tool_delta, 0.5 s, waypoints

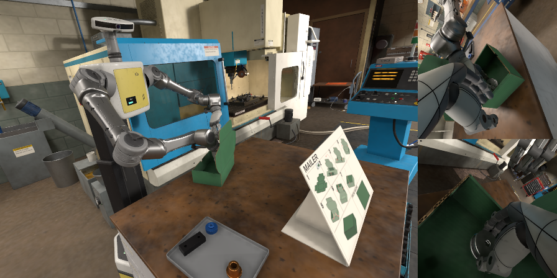R 32 521 944, 22 97 -9, 45 -2 89, 43, tips 14 22 134, 27 80 135, 7 81 135, -11 47 60. L 32 413 1105, 35 93 -13, 37 -1 93, 30, tips 15 -27 134, 25 -74 135, 6 -74 135, -11 -75 132. Base. Camera 1404, -3 36 93, 100 9 0

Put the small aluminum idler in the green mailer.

R503499512500500500485t500526493i498485497m500487496r500500500 L500500500500500500501t500500500i500500500m500501500 B500500500
